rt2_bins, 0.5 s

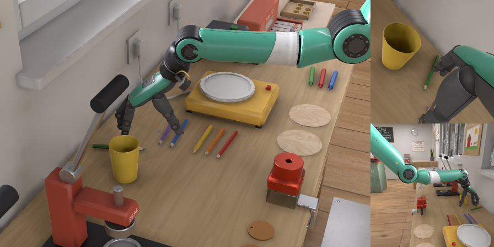R 303 -698 68, -9 10 -99, 27 -95 -12, 119, tips 21 -14 152, 30 130 154, 6 130 155. Camera 1404 -194 887, -78 -29 -55, -36 93 2

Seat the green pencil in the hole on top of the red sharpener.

0 131 121 117 125 128 128 0 128 128 128 128 128 128 128 128 128
